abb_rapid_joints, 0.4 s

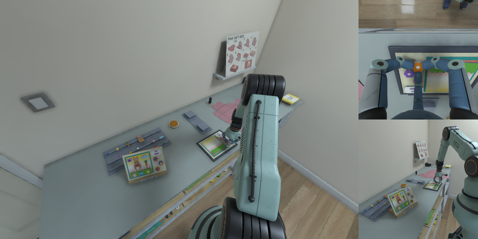R joints 52 51 95 7 32 -119, 309 -427 23, -1 0 -100, 50 87 0, 19, tips 0 -18 132, 15 8 133, -15 9 133. Torso joints 312. Base. Camera 38 164 769, 60 -41 -68, -56 -83 0
MoveAbsJ [52.5,50.7,95.1,7.3,31.7,-118.6], vmax, fine, tool0;
g_MoveTo 19.1;
Set_thumb [0.0,-18.0,132.2];
Set_index [14.9,8.2,132.6];
Set_middle [-15.4,8.6,133.0];
Set_torso [311.5];
Set_base [0.0,0.0,0.0];

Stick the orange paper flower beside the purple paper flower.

MoveAbsJ [52.5,52.2,94.8,7.6,30.4,-119.0], vmax, fine, tool0;
g_MoveTo 4.4;
Set_thumb [0.0,-15.7,131.0];
Set_index [11.2,7.0,130.5];
Set_middle [-10.0,5.7,129.5];
Set_base [0.0,-0.1,0.0];
